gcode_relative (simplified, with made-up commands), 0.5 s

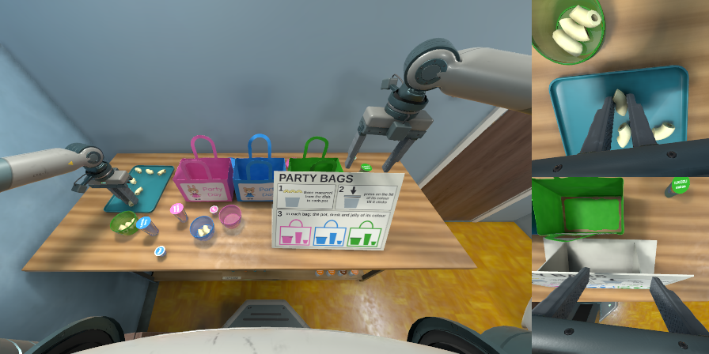R 501 -295 290, 0 0 -100, -14 -99 0, 96. L 554 575 21, 0 0 -100, -2 100 0, 21. Base. Head 0 49. Camera 134 1 657, 66 0 -75, 0 -100 0

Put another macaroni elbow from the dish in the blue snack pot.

T2 G91 G1 X-9.0 Y-25.2 Z64.7 A0.0 B-0.1 C-9.0 S16.1
